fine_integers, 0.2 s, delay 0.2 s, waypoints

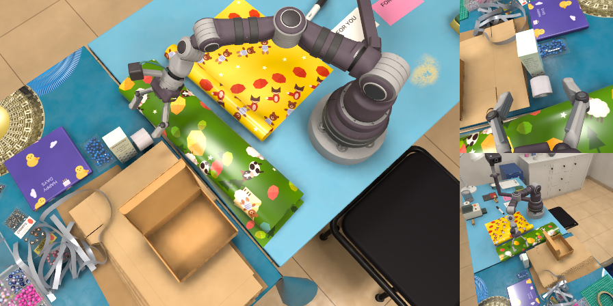R 445 49 98, 52 48 -71, 68 -73 0, 70. Camera 250 365 863, 1 -32 -95, -100 -7 1
44452,4885,9798,-24860,-9746,-10323,7007

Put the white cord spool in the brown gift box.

45241,5844,6098,-24865,-9766,-10314,7007
